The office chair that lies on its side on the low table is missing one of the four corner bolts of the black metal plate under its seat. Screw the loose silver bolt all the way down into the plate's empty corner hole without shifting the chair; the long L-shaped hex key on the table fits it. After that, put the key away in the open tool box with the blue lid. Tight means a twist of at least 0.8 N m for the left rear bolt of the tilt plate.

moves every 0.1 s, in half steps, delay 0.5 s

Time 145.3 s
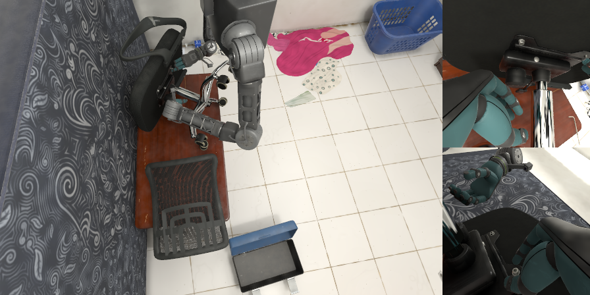C570 R441790467413546484479435427011t515529625i515566626m506544574r490540566e491743576 L453793421553563558583446483022t515471624i521434626m504434625r488434622e532746354

R495502491581508472500e504564390
R495502491591508465500e510568356
R491504489598508462500
R489504491588508465500
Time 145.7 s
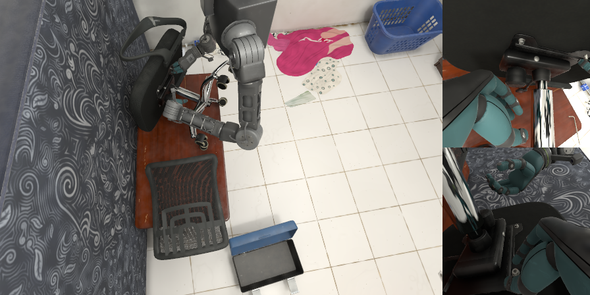C570 R442789467422561511468476408011t515529625i515566626m506544574r490540566e499744572 L453793422553563558582446483022t515471624i521434626m504434625r488434622e532746354

R493502495553506479500
hold
hold
hold
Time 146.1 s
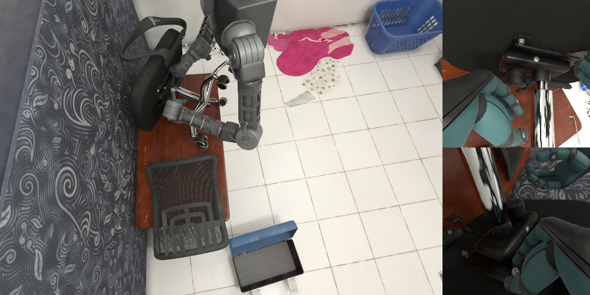C570 R441789467435559549464533413011t515529625i515566626m506544574r490540566e497756552 L453793422553563558582446483022t515471624i521434626m504434625r488434622e532745355

hold
hold
R497500497
hold
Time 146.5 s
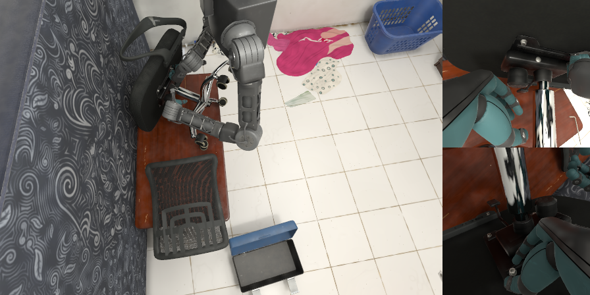C570 R440789466446543572469570435011t515529625i515566626m506544574r490540566e496762531 L453793421553563557583446483022t515471624i521434626m504434625r488434622e532745354

hold
hold
Rt500505500i500494500
hold
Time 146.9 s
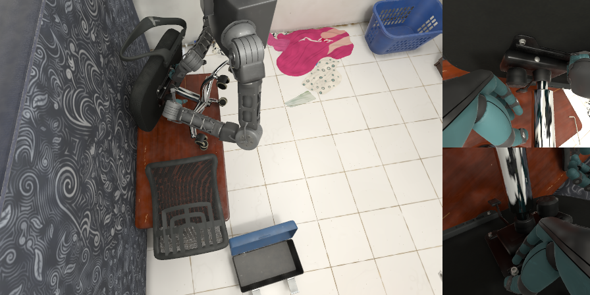C570 R440789467446543572469570435011t515529625i515566626m506544574r490540566e496762531 L453793421553563558583446483022t515471624i521434626m504434625r488434622e532745355

Rt500505500i501493500
Rt500505500i501493500
Rt500505500i501494500
Rt500501500
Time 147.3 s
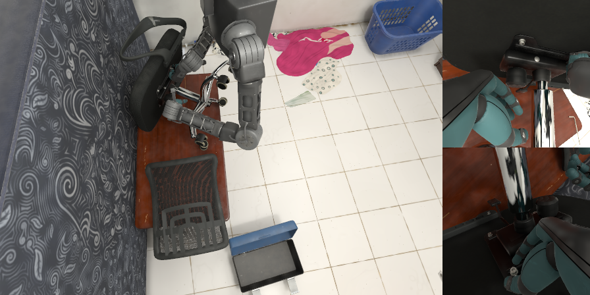C570 R440789467446543572469570435011t515529625i515566626m506544574r490540566e496762531 L453793421553563558583446483022t515471624i521434626m504434625r488434622e532745355

Rt500505498i501494497m500500499r500500499
Rt500509497i501490496m500500497r500500497
Rt501512496i502488495
Rm500500497r500500497
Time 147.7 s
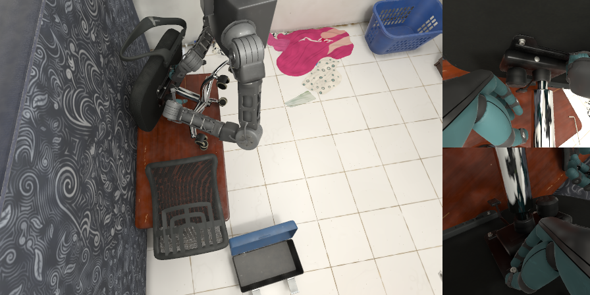C570 R440789467446543572469570435002t515534625i516558626m506544574r490540566e496762531 L453793421553563558583446483022t515471624i521434626m504434625r488434622e532745355

Rt501512496m500500497r500500497
Rm500500497
Rm500500497r500500497
hold
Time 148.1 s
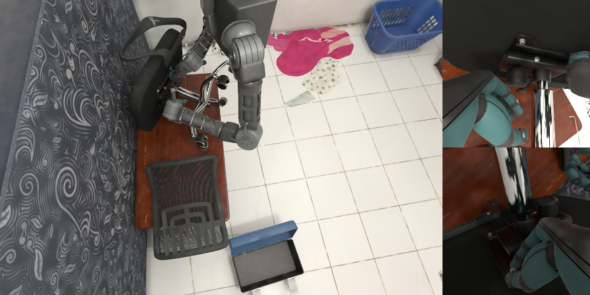C570 R440789467446543572469570435000t515535624i516556626m506544573r490540565e496762531 L453793421553563558583446483022t515471624i521434626m504434625r488434622e532745355

R501498502488498505500m500500497r500501497
R501496504460496515500
R502496509435494526500
R502496512424492527500t500510497i501490497m500500497r500501498
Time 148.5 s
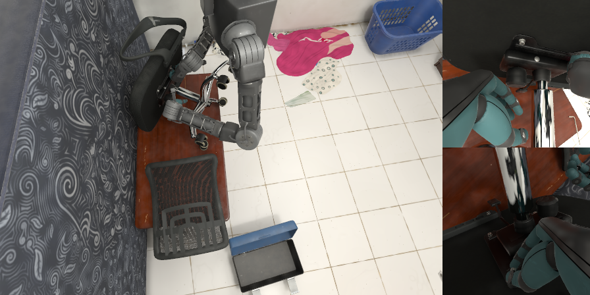C570 R440789467446543572469570435000t516536624i517556626m506544569r490540561e496762531 L453793421553563558583446483022t515471624i521434626m504434625r488434622e532745355

R501496510422492529500t500511496i501489496
R499496508421492530500t501511497m500501498r500501499
R499498508424492530500t501510497m500501499r500501499
R498500510429492528500
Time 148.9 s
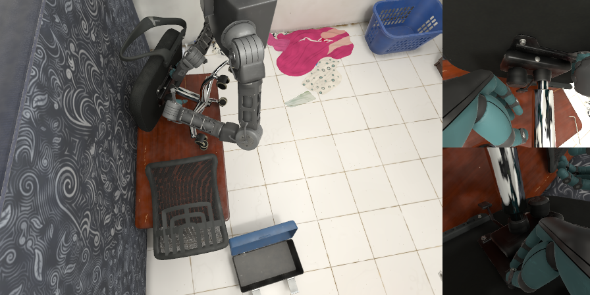C570 R440789467442551563466555424000t516536624i517555625m506544566r490541558e497761537 L453793421553563558583446483022t515471624i521434626m504434625r488434622e532745355

R498502510435492526500
R499502508437494524500
R498504507437494524500e454490520
R498506507432494525500
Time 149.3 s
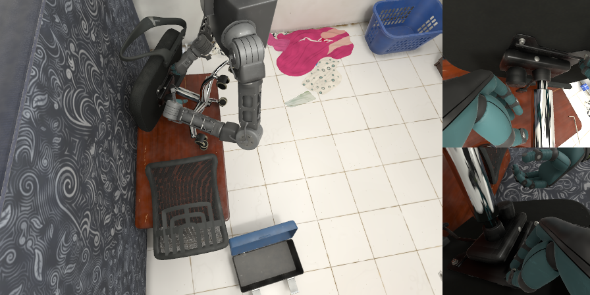C570 R440789467428563527465500406000t515536624i516555625m506544563r490542556e498751563 L453793421553563558582446483022t515471624i521434626m504434625r488434622e532745355

R496506508427492528500
R498508507422492529500
R498508507419492528500
R497508505419494528500
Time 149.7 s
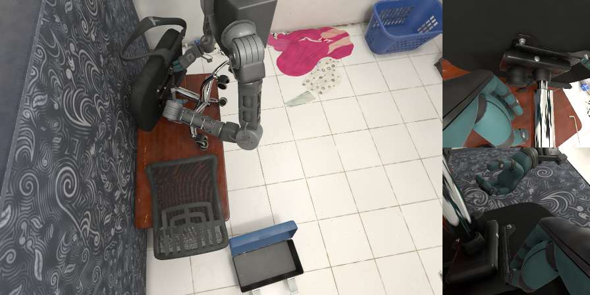C570 R440789467417555495474453416000t515536624i516555625m506545563r490543556e495742576 L453793421553563558583446483022t515471624i521434626m504434625r488434622e532745355

R497510503419494528500
R497508503434494524500
R498504501465498514500
R498502504488500505500t500506498i501494498
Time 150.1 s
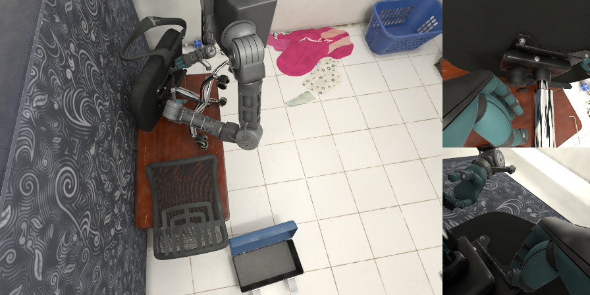C570 R440790468410529468491414449000t515536624i516555625m506545563r490543556e486745573 L453793421553563557583446483022t515471624i521434626m504434625r488434622e532746354

Rt500505499i501496499r500500501
Rt500506498i501495498m500500501
R501500504t500507497i501492497
Rt500504499i500496499m500499500
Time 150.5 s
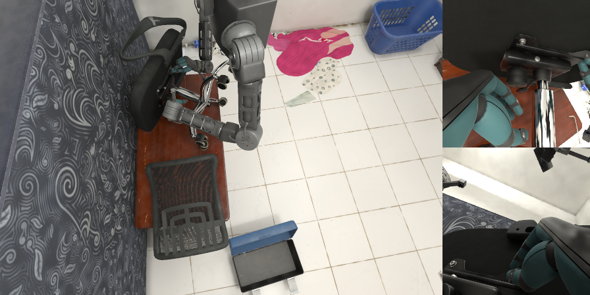C570 R440790467410493457510401496000t516537624i516554625m506545563r490543556e483755556 L453793421553563557583446483022t515471624i521434626m504434625r488434622e532746354

R498498504502502499500t500501500i500499500m500500499r500500499
Rt500498500i500502500
R503500503t500496500i500504500
R506498500518504493500t500492500i499510500m500500502r500499502
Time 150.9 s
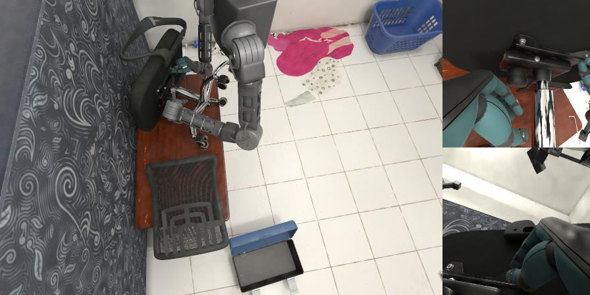C570 R440790467410491457511401498000t516538624i517554625m506545564r490543556e482757554 L453793421553563557583446483022t515471624i521434626m504434625r488434622e532746354

R506494498554508481500t499492500i498511500m500499505r500499505
R506490498585510468500t499496500i499508500m500497506r500497506
R503490497597510463500i499502500m500499506r500498506
R500490494594508466500m500501504r500499505
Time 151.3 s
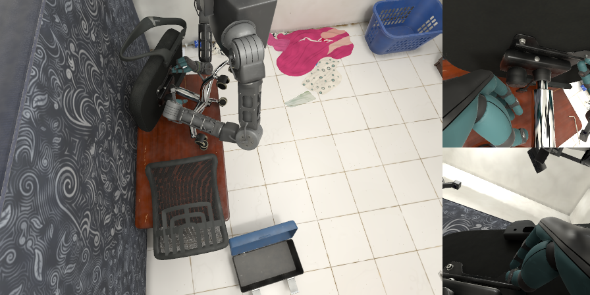C570 R440790467410492457510401498000t516536624i517555625m507545563r490543556e482757554 L453793421553563558583446483022t515471624i521434626m504434625r488434622e532746354

R501490489582506470500m500501504r500500504e552462543
R501492489571504472500e564478517
R501494492563506476500e566494494
R498494494562506477500m499500502e550508479
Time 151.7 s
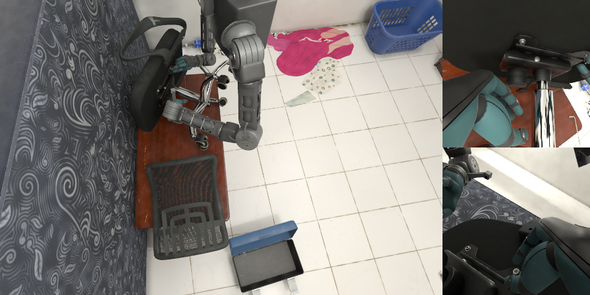C570 R441790467409522466494409458011t515528624i515566625m507543568r490540561e485750566 L453793421553563558583446483022t515471624i521434626m504434625r488434622e532745354

R496496493562506477500e516524469
R498498491562504477500m500500501e477538460
R498500491569506476500e453552438
R495502491584508469500e467566395
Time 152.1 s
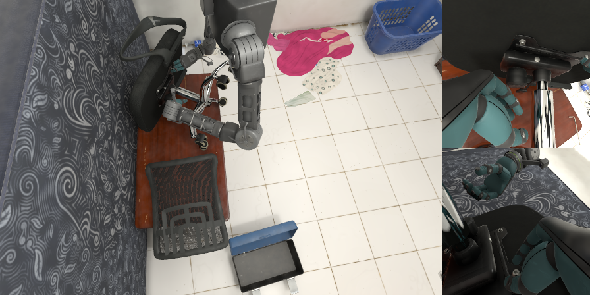C570 R441790467416553492475448418010t515529624i515565625m507544573r490540565e494742576 L453793421553563558583446483022t515471624i521434626m504434625r488434622e532745354

R494504490595508464500e489572353
R493506488603508461500e495566326
R492504491591508465500e487544344
R493500495553506479500
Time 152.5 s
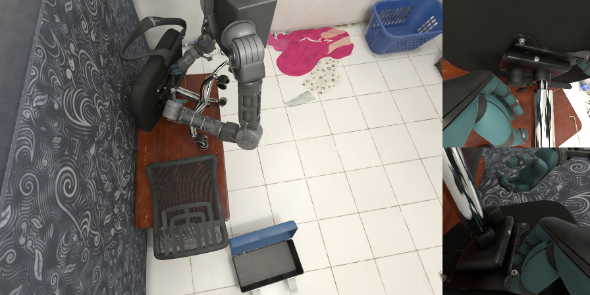C570 R441789467425563521466491406010t515529624i515565625m506543574r490540566e498746570 L453793421553563558583446483022t515471624i521434626m504434625r488434622e532745355

R497500503519504492500
hold
R501502504500500500500
Rt500504500i501495500
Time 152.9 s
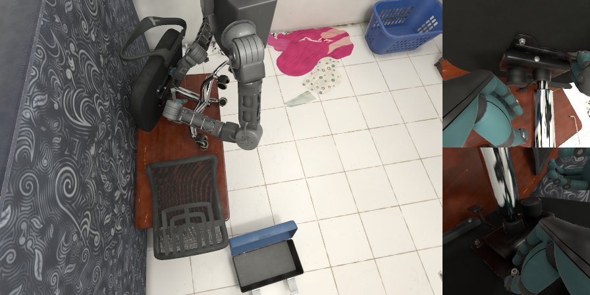C570 R440790467442550564466557425010t515529624i515565625m507543574r490540566e493760544 L453793421553563557582446483022t515471624i521434626m504434625r488434622e532745355

R499500498
R500500503t500504500i501495500
Rt500504500i500495500
Ri500495500
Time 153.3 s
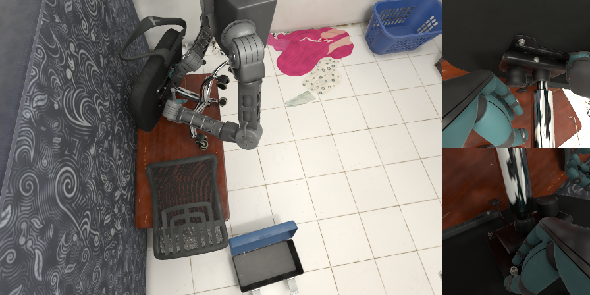C570 R440789467446543572469570435010t515529624i515565625m507543574r490540566e492762532 L453793422553563558583446483022t515471624i521434626m504434625r488434622e532745355

Rt500503500i500495500
R500500500488500505500t499500500i500498499
R501498504460496515500t500504499i501494498
R501496510437494524500t501509497i502491497m500500497r500501498
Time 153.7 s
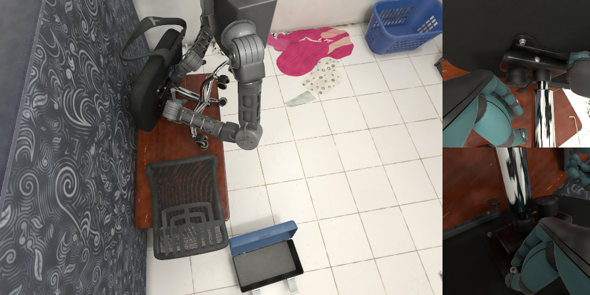C570 R439789467446543572469569435004t515533624i516560626m507543574r490540566e492762532 L453793421553563558583446483022t515471624i521434626m504434625r488434622e532745355

R503494513424492527500t501514496i501490497r500500497
R502496512421492530500i501491497m500500497
R498496510421492530500t500510497i501489496m500500497r500500497
R498498510424492530500i502489496m500500497r500500497
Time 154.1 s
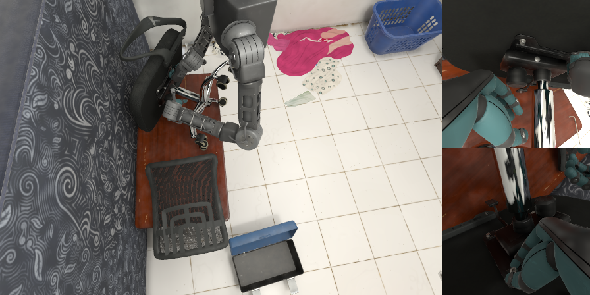C570 R439789467445546570467565431002t515533625i516557626m507543574r490540566e492762534 L453793421553563557583446483022t515471624i521434626m504434625r488434622e532745355

R496498508427492528500m500500497
R496500508431492527500m500500497r500500497
R496502508435494526500
R496504508435494526500m500500497r500501497
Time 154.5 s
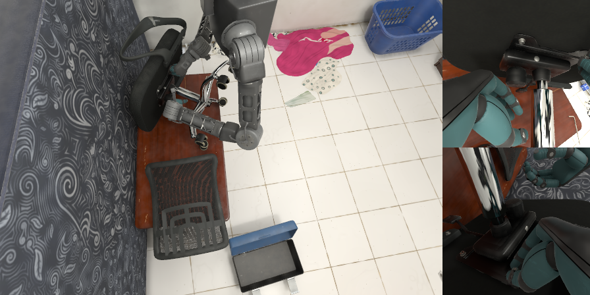C570 R440790467431562537464515408000t515537624i516556626m507544571r490540563e494754558 L453793421553563558583446483022t515471624i521434626m504434625r488434622e532745355

R496504508431494527500
R496504508425492529500m500500497
R496506508422492531500t501509497m500501498r500501499
R498506507421492530500
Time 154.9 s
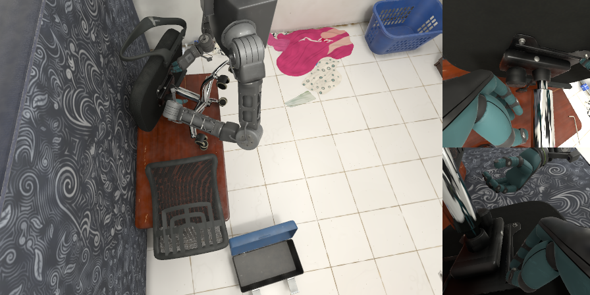C570 R440790468419559501471463412000t516537624i516556625m507544567r490540559e493743575 L453793421553563558583446483022t515471624i521434626m504434625r488434622e532745355

R497508505421494530500
R497508505421494530500r500501499
R497506503437494524500
R497502503465498514500e503526451
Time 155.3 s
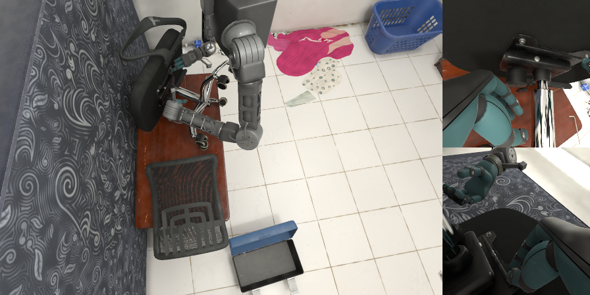C570 R440790468411537473486422439000t515537624i517555625m507544564r490541557e487743575 L453793421553563558583446483022t515471624i521434626m504434625r488434622e532745355

hold
hold
R498500504
Rt500505499i500496499
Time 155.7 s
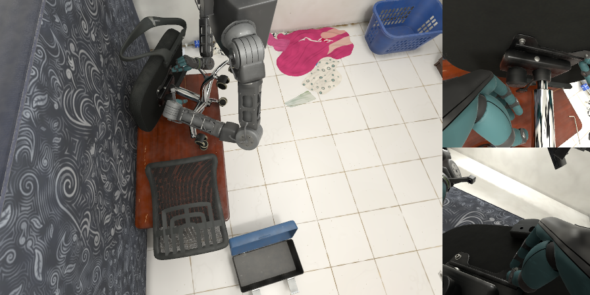C570 R440790468409499458506401489000t515537624i517555625m507545563r490542556e483753561 L453793421553563557582446483022t515471624i521434626m504434625r488434622e532745355

R498500504t499500500i500501500
R497500505t500498500i500502500
Rt500496500i500504500
Rt500493500i499508500m500500502r500499502
Rt499492500i498509500m500499505r500499505
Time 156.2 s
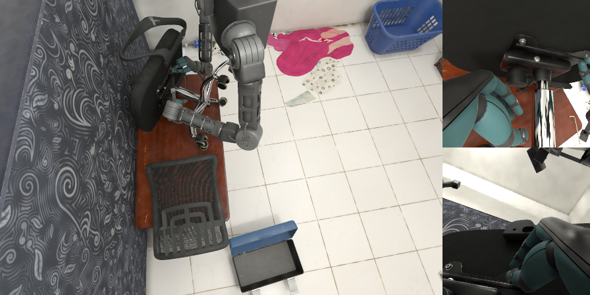C570 R440790468410492457510401498000t516537624i517554625m507545563r490543556e483757554 L453793421553563557583446483022t515471624i521434626m504434625r488434622e532746354

Rt499496500m500499504r500499505
Rt499499500i499503500m500499507r500499505
R503500497m499501504r500499505
R506500498i500499500m499501504r500499505
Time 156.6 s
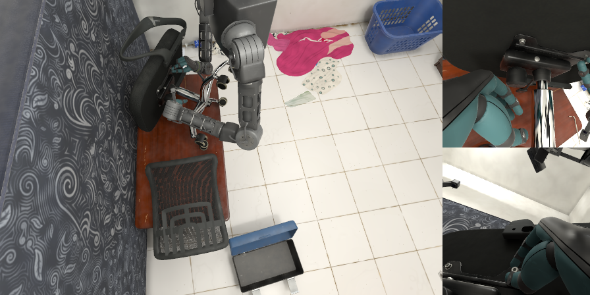C570 R440790468410492458510401498005t516532624i516559625m507545564r490543556e483757554 L453793421553563558583446483022t515471624i521434626m504434625r488434622e532746354

R507498496522502492500m500500502
R507494496562506477500m500500502
R504490499591510465500m500500502
R503490500600510463500m500500502
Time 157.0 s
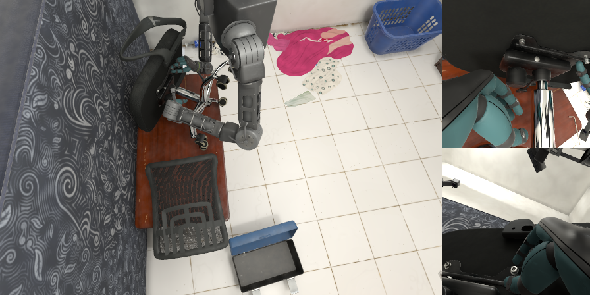C570 R440790468410492458510401498011t515528624i515566625m507543570r490541562e483757554 L453793421553563558583446483022t515471624i521434626m504434625r488434622e532746354

R502490493592508467500
R503490487578504471500e561464535
R501492489568504475500
R499496493562506477500
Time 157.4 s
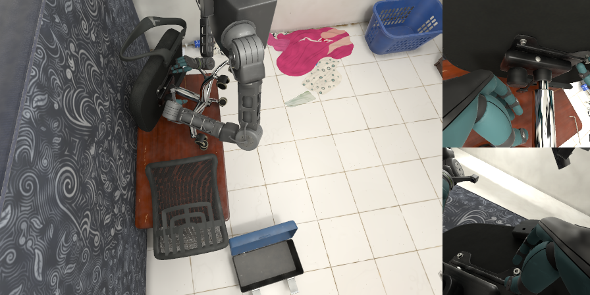C570 R441790467408512461500404472011t515528624i515565625m506544573r490540566e484753561 L453793421553563558583446483022t515471624i521434626m504434625r488434622e532746354

R498496494560506478500e555510475
R496496493560506478500e514524467
R498496491560504478500e475536461
R496500493568506475500e454552439
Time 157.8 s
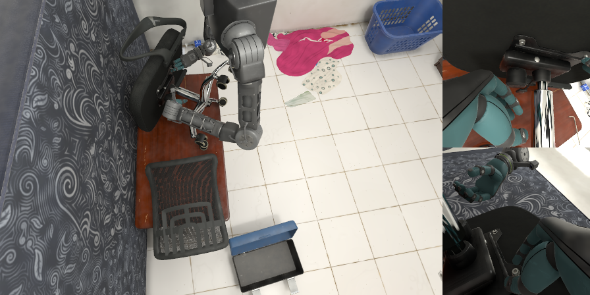C570 R441790467414549486478440423011t515528624i515565625m506544574r490540566e492743576 L453793421553563558583446483022t515471624i521434626m504434625r488434622e532746354

R495504494582508470500e469568398
R494504490595508464500e489574353
R493506488603508461500e493564323
R492504491590508464500e486542343
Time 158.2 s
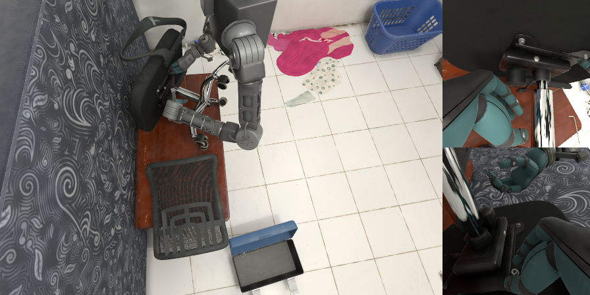C570 R441789467423562514467480408011t515528624i515565625m506544574r490540566e503744571 L453793421553563558582446483022t515471624i521434626m504434625r488434622e532745354

R495502497553506479500
hold
hold
hold
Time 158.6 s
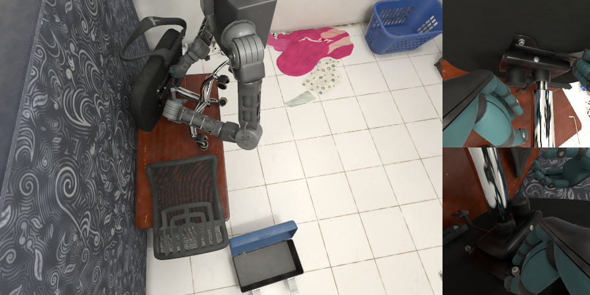C570 R440790467439553559465549420011t515528624i515565625m506544574r490540566e496759544 L453793421553563557582446483022t515471624i521434626m504434625r488434622e532745354

R497500497500500500500
Rt500503500i500497500
R499500498t500505500i500495500
hold
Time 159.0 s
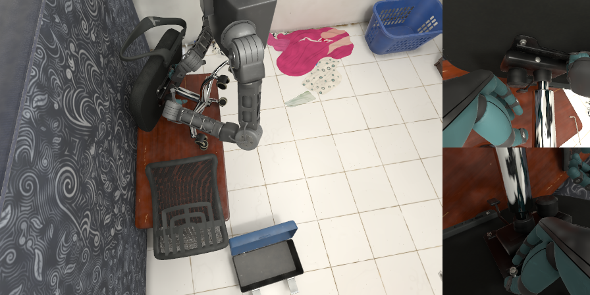C570 R439789467446543572469569435011t515528624i515565625m506544574r490540566e495762532 L453793422553563558583446483022t515471624i521434626m504434625r488434622e532745355

Rt500504500i501495500
Rt500504500i501495500
Rt500504500i501495500
R500500500497500500500t500499500i501495500
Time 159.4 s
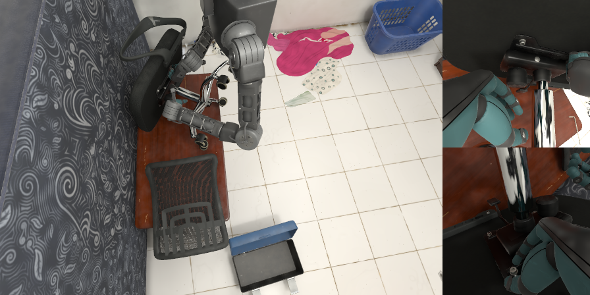C570 R439789467446543572469569435009t515529624i515564625m506544574r490540566e495762532 L453793421553563558583446483022t515471624i521434626m504434625r488434622e532745355

R501498502475498508500t500503499i500497499
R500496506447496521500t501508497i501493497m500500498r500500498
R502496512427494528500t501514496i501492496m500500497r500500497
R502496512422492529500t501514496i501491497m500500497
